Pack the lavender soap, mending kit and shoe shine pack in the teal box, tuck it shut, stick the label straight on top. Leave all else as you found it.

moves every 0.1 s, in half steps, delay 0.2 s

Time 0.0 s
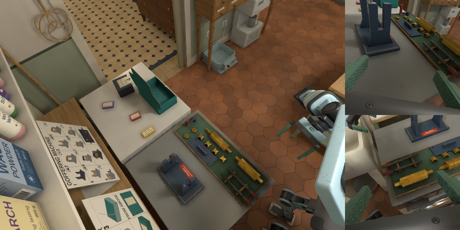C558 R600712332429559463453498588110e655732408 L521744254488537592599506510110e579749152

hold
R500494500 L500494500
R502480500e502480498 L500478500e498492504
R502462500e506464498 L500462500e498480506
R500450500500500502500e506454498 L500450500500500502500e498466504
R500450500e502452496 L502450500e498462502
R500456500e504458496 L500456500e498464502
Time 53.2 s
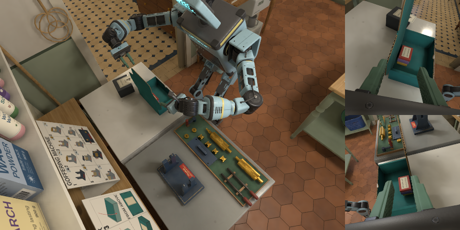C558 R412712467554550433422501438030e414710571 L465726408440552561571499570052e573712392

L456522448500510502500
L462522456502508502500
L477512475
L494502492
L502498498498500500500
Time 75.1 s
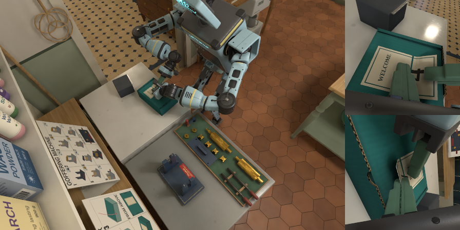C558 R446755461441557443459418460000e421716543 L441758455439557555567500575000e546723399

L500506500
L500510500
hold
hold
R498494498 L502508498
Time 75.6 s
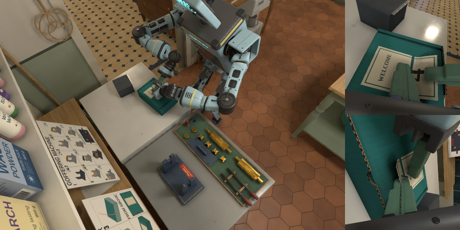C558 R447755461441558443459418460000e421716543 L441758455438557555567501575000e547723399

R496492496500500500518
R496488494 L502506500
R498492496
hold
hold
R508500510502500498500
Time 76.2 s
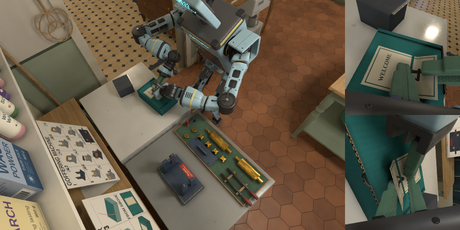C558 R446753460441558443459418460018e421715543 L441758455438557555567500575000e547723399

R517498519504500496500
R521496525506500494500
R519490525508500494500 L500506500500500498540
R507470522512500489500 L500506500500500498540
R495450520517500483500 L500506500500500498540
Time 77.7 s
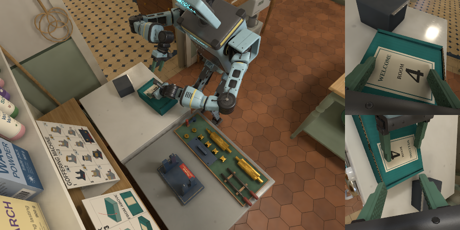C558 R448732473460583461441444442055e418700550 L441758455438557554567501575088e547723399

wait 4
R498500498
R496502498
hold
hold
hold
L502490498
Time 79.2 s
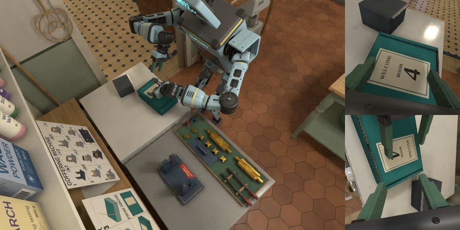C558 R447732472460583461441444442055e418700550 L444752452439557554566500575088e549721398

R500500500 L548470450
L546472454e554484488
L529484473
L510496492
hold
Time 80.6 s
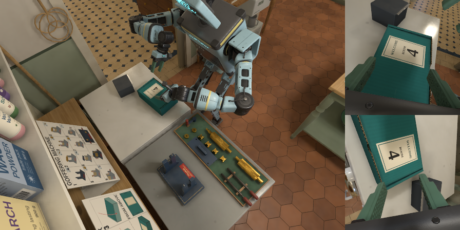C558 R447732472460583461441444442055e418700550 L457744439439557555567500575088e565717393

done
